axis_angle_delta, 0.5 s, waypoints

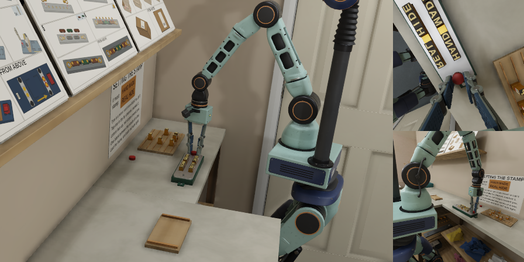R 422 50 871, 0 0 -100, 100 2 0, 25. Base. Camera -294 1864 1665, 34 -87 -35, -91 -40 10

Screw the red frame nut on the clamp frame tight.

position: -0.2 0.2 0.1; rotation: 0.00 0.00 -1.00 61.3; gripper: 2.0
base: 0.0 0.0 0.0
